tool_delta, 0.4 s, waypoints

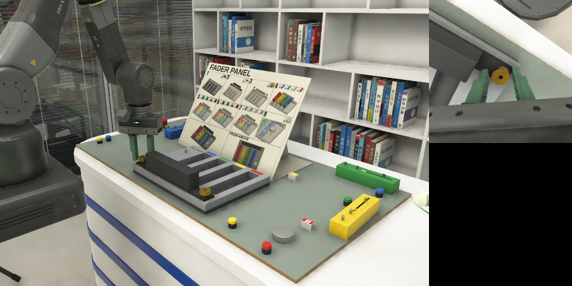R -204 402 998, 0 100 0, -98 0 21, 35. Base. Camera 465, 0 34 94, 100 1 0

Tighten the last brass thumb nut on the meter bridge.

R499499500500500486499 B500500500
